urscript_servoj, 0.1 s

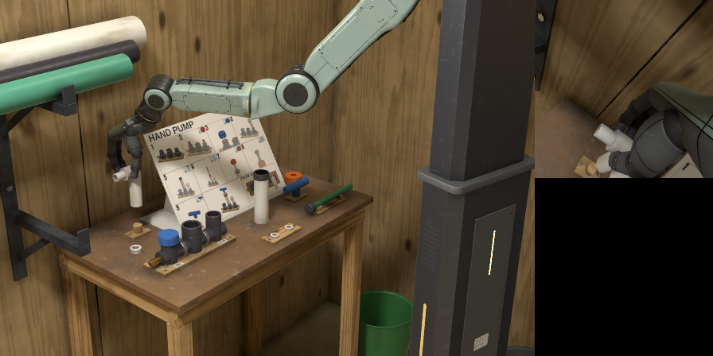R joints -42 35 57 -19 -59 33, 642 456 978, 0 0 -100, 97 25 0, 29, tips 19 31 148, 30 79 150, 8 79 150, -14 52 67. Torso joints 835. Base. Camera -1163 1301 1801, 75 -53 -40, -58 -81 0
servoj([-0.7358, 0.6073, 0.9866, -0.3298, -1.0325, 0.5718])
rq_move(192)
set_thumb([0.019, 0.031, 0.148])
set_index([0.030, 0.079, 0.150])
set_middle([0.008, 0.079, 0.150])
set_ring([-0.014, 0.052, 0.067])
set_torso([0.835])
set_base([0.000, 0.000, 0.0000])

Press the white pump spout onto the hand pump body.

servoj([-0.7245, 0.5436, 1.1336, -0.2613, -1.0774, 0.4485])
rq_move(225)
set_thumb([0.023, 0.066, 0.135])
set_index([0.028, 0.061, 0.144])
set_middle([0.007, 0.062, 0.143])
set_ring([-0.014, 0.052, 0.068])
set_base([0.000, 0.000, 0.0001])
